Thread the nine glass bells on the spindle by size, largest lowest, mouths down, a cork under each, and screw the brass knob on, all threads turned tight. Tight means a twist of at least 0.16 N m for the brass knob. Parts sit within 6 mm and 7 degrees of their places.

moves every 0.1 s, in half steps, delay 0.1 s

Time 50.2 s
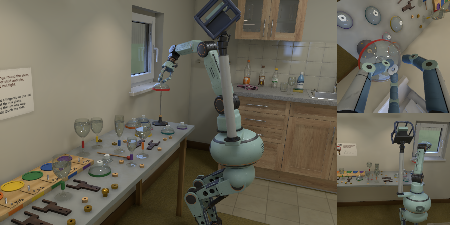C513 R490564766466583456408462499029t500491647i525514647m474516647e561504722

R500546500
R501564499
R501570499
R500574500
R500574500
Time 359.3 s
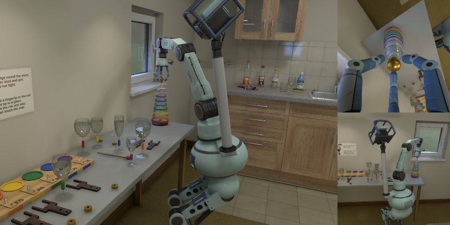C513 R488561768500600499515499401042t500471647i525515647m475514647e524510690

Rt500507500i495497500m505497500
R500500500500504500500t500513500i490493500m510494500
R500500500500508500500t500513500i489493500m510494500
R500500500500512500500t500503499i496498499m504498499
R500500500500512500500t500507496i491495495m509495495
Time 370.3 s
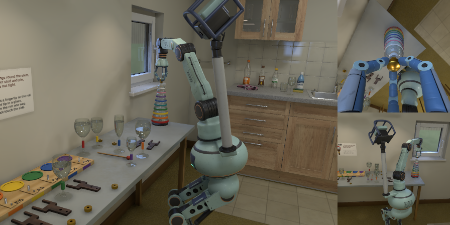C513 R488561768500600499595500469023t500481646i516510646m482509646e524509690

R500496500500602500500
R500496500499562499500
R500496500500522500500
R500496500500504500500
hold
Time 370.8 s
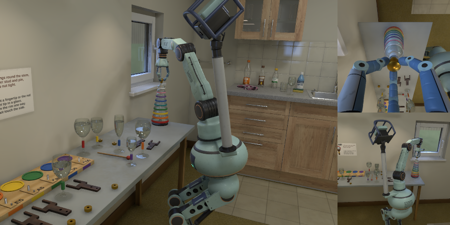C513 R488561768500600499562500422023t500481646i517510646m482509646e524509690

hold
R500496500500494500500t500510495i487492493m515491492
R500498500500490500500t500504499i495497498m505497498
R500498500500486500500t500499500i501500500m499501500
R499500499500476500500t500497500i503501500m498502500
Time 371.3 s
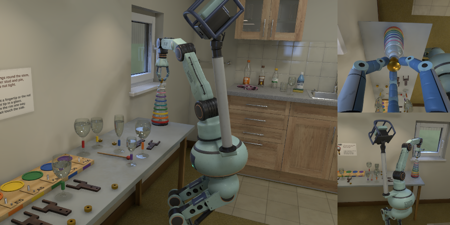C513 R488561768500600499566500425025t500480646i517511646m481510647e524509690

R499500499500444500500t500495500i504502500m496503500
R500500500500412500500t500492500i507503500m494504500
R500500500500398500500i507503500m496503500
R500502500500396503500i504502500
R500500500500396503500
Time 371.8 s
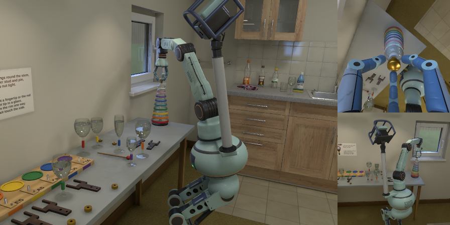C513 R488561768500600500599500483041t500472646i524514646m475514647e524510690

R503500500500396500500
R500500500500396500500m500501500
R500500500499396501500
R500500500500396503500
R500500500501396501500
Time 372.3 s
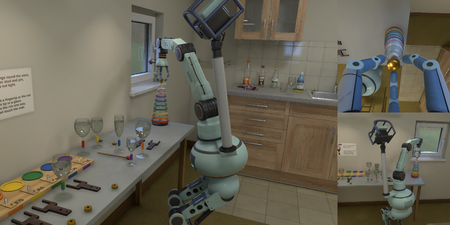C513 R488561768500600499570500572042t500471646i525515646m475515647e524510690

R500500500500394500500
R500500500500396500500
R500500500499396501500
R500500500499396501500
R500500500501396501500
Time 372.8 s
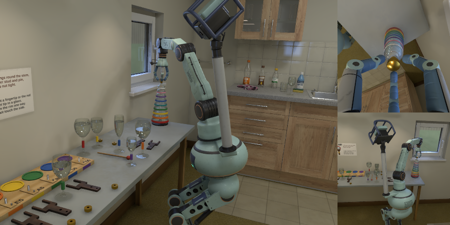C513 R488561768500600499480501598042t500471646i525515646m475515647e524510690

R500500500501396501500
R500500500500396500500
R500500500499396501500
R500500500499396501500
R500500500501396501500
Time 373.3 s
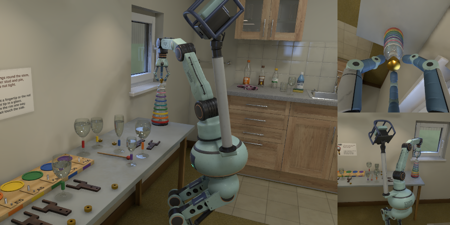C513 R488561768500600499408500539042t500471646i525515646m475515647e524509690

R500500500501394501500
R500500500500394500500
R500500500500396500500
R500500500500396500500
R500500500500396503500
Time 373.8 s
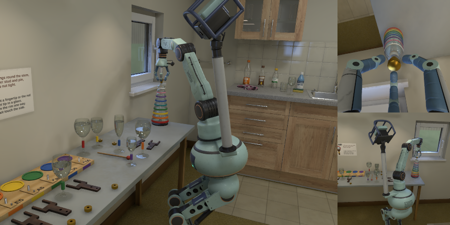C513 R488561768500600500417500445042t500471646i525515646m475515647e524509690

R500500500500398503500
R500500500500396500500
R500500500500402500500
R499500499500438500500
R500500500
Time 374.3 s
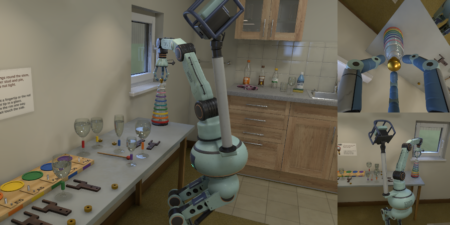C513 R488561768500600499492499400042t500471646i525515646m475515647e524510690

R500500500500496500500
hold
hold
R500500500500506500500t500505500i496497500m505497500
R500500500500510500500t500511500i491494500m510494500
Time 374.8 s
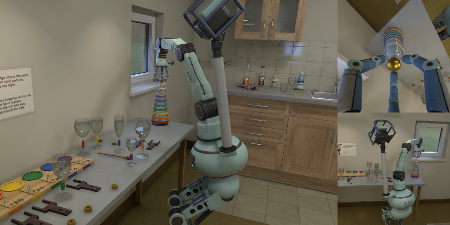C513 R488561768500600499496499400042t500471646i525515646m475515647e524510690

R500500500500510500500t500511500i491494500m510494500
R500500500500512500500t500503500i498499500m502499499
R500500500500514500500t500503498i494497497m507496496
R500500500500522500500t500510495i486493493m514491492
R500500500500554500500t500513494i483491491m517489491
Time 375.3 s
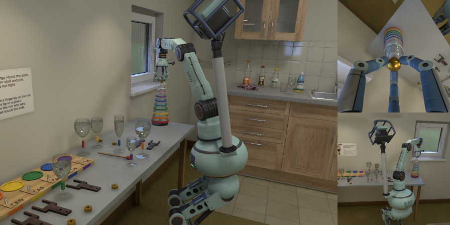C513 R488561768500600499484499401026t500480646i519510646m482511646e524510690

R500500500501588499500t500509496i487493494m513492494
R500500500501604499500m512492494
R500498500500606500500t500510495i485493492m514491492
R500498500500606500500t500512494i482492491m515490491
R500500500499606499500t500514493i481491489m517489490
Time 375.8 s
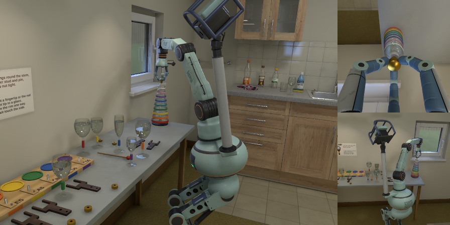C513 R488561768500600500416500446024t500480646i519509646m484510646e524509690

R500498500499606499500
R500498500499606499500
R500498500501606499500
R500498500501606499500
R500498500500606500500
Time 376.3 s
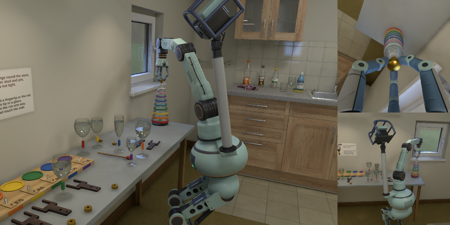C513 R488561768500600500409500541023t500480646i518509646m484510646e524509690

R499498501500606500500
R499498501499606499500
R499498501499606499500i481492490
R500498500500608500500
R500498500501606499500
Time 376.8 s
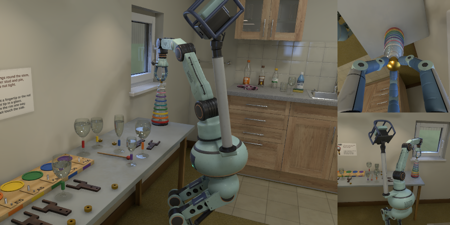C513 R488561768500600499484501599023t500480646i518509645m483509646e524510690

R499498501500606500500
R499498501500602500500
R499498501500578500500
R499498501500554500500i480495491m516488491
R499498501500544500500m514485490
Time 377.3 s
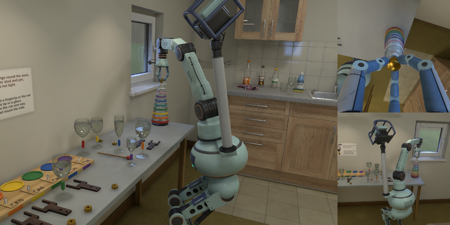C513 R488561767500600499563501578023t500480646i519506645m485512646e524509690

R499498501500540500500
R500500500500494500500i479498490m513483490
hold
R500500500500490500500i478499490m513482490
hold
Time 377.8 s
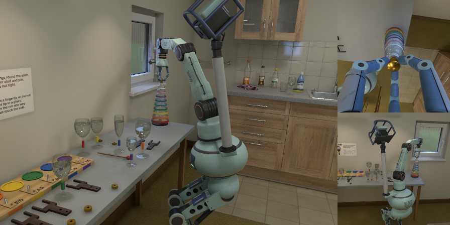C513 R488561768500600499570501572023t500481645i518507645m484512646e524509690

hold
R500500500500508500500
R500500500500514500500
hold
Ri479500491m513481490
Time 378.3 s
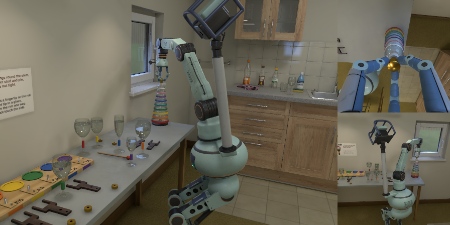C513 R488561768500600499573501568023t500481645i518507645m484512646e524509690

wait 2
Rt500507497i490498496m508492496
Rt500501500i500499500m501500500
Rt500498500i502501500m498501500
Rt500496500i503503500m496501500
Rt500489500i508507500m489504500
Rt500479500i516513500m481508500
Rt500483501i514511501m484507500
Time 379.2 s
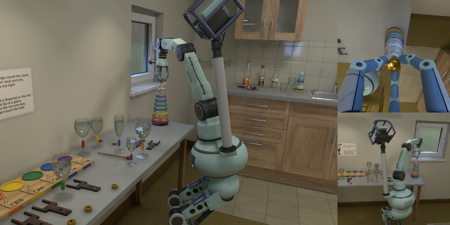C513 R488561768500600499574501568033t500475646i522510646m480514646e524509690

Rm490504500
Rt500498500
Ri501501500
R501488499
R501468499
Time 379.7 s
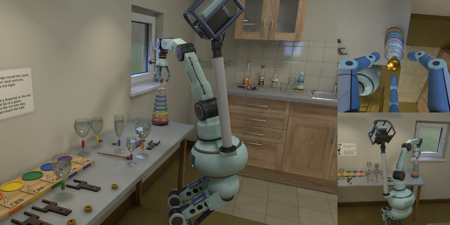C513 R488561768500600499574501568066t500459646i536520646m465520646e524509690

R501452499
R503444494
R511452477
R522466455
R532478436
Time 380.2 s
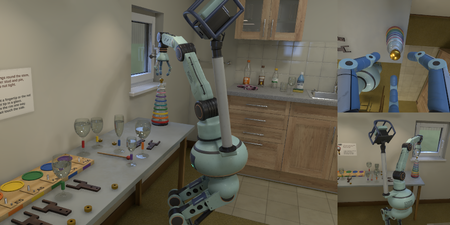C513 R489550765500600499574501568066t500459646i536520646m465520646e525509690

R535488428
R538494425
R537496426
R532498433
R527498445
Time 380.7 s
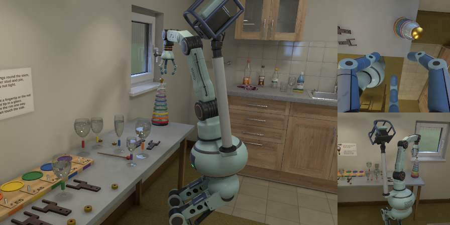C513 R499547747499600500574501568066t500459646i536520646m465520646e532498668

R517498463
R507498484
hold
hold
hold
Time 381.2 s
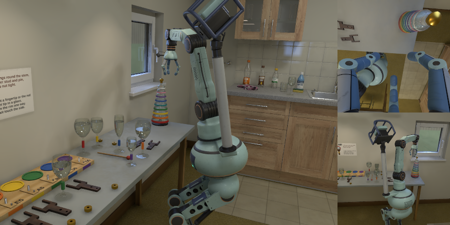C513 R503546738500600499574501568066t500459646i536520646m465520646e536496659

hold
hold
hold
hold
hold
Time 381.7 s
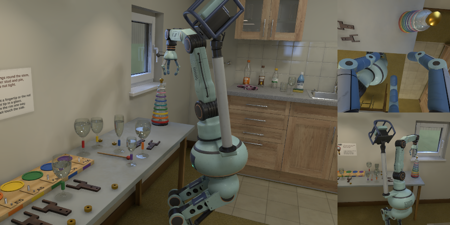C513 R503546738500600499574501568066t500459646i536520646m465520646e535496660

hold
hold
hold
hold
hold
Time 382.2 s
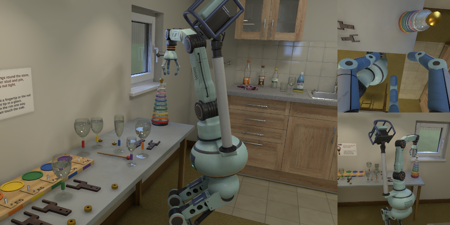C513 R503546738500600499574501568066t500459646i536520646m465520646e535496660

done
